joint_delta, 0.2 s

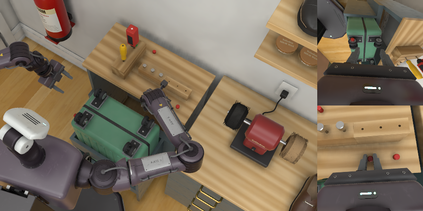R joints 87 62 -100 108 -58 -36 -37, 566 -302 877, 56 -16 -81, -26 -96 1, 17. L joints 88 56 -80 116 -74 9 47, 457 116 973, 11 -41 -91, 95 -22 22, 62. Torso joints 690. Base. Camera -173 -445 2448, 40 9 -91, 28 -96 3

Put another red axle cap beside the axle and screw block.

R499499500499501500500517 L500500500500500500500500 B500500500
